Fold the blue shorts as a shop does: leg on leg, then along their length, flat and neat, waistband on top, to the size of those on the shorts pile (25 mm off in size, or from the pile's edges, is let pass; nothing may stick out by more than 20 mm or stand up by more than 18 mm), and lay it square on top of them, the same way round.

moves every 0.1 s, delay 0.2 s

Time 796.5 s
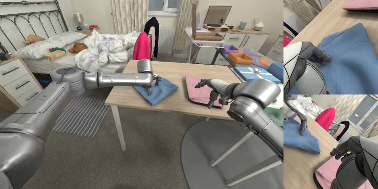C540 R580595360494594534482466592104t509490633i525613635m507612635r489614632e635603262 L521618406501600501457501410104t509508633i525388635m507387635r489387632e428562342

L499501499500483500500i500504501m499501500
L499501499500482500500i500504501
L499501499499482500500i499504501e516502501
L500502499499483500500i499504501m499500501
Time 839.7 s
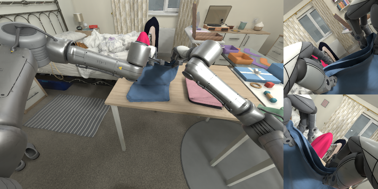C540 R544569399488587548479451585001t516537636i526552635m508556636r489552632e610587304 L515569399514587548476550416013t519451631i524402638m506441638r489424632e415526336

R500521476509499502500t503527490 L499521476508500498500t500488495e500525505
R499522477508500502500t503527490 L499522478508500498500t500488495e501527505
R499523478508500502500t503527490 L499523479509500497500t500489495e502527505
R499523480508500502500t503527490 L499524480508500497500t500489495e505526504
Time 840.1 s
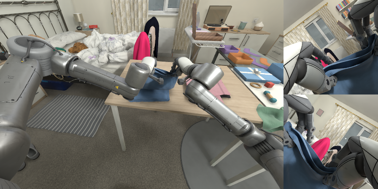C540 R544577389486580559481440577001t516537636i526552635m508556636r489552632e612601293 L515577389516580558478560423013t519451631i524402638m506441638r489424632e413535337

R500518485507500502500t503527490 L499518485506500498500t500489495
R500513490505500501500t503527490 L499513490504500499500t500489495
R500506495t503527490 L500506495t500489495
Rt503527490 L500502498501500500500t500489495
